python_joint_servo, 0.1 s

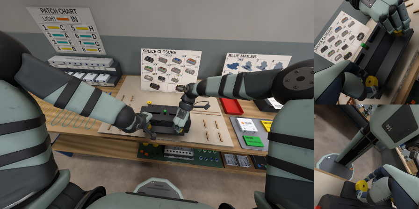R joints 133 9 28 98 0 -68 -134, 399 -79 103, 0 -1 -100, -90 44 0, 13, tips 12 22 104, 13 57 105, 5 37 58, -9 34 51. L joints 145 15 44 141 40 19 8, 398 81 103, 0 0 -100, -97 25 0, 13, tips 14 -21 104, 13 -56 106, 5 -37 58, -8 -34 52. Torso joints 673. Base. Head 6 49. Camera 132 7 584, 65 7 -75, 10 -99 0
right.servo_j([2.317, 0.156, 0.481, 1.709, 0.007, -1.179, -2.336])
right.gripper.move(0.013)
right.move_thumb(0.012, 0.022, 0.104)
right.move_index(0.013, 0.057, 0.105)
right.move_middle(0.005, 0.037, 0.058)
right.move_ring(-0.009, 0.034, 0.051)
left.servo_j([2.535, 0.258, 0.772, 2.453, 0.701, 0.340, 0.139])
left.gripper.move(0.013)
left.move_thumb(0.014, -0.021, 0.104)
left.move_index(0.013, -0.056, 0.106)
left.move_middle(0.005, -0.037, 0.058)
left.move_ring(-0.008, -0.034, 0.052)
torso.move(0.673)
base.move(0.000, 0.000, 0.000)
head.move(0.103, 0.851)

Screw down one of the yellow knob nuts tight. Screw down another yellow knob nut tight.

right.servo_j([2.325, 0.328, 0.539, 1.821, 0.060, -0.978, -2.074])
right.gripper.move(0.000)
right.move_thumb(0.014, 0.034, 0.100)
right.move_index(0.014, 0.044, 0.101)
right.move_middle(0.005, 0.037, 0.055)
right.move_ring(-0.009, 0.034, 0.050)
left.servo_j([2.472, 0.524, 0.729, 2.417, 0.517, 0.269, -0.514])
left.gripper.move(0.000)
left.move_thumb(0.014, -0.035, 0.100)
left.move_index(0.015, -0.041, 0.101)
left.move_middle(0.005, -0.037, 0.056)
left.move_ring(-0.008, -0.034, 0.050)
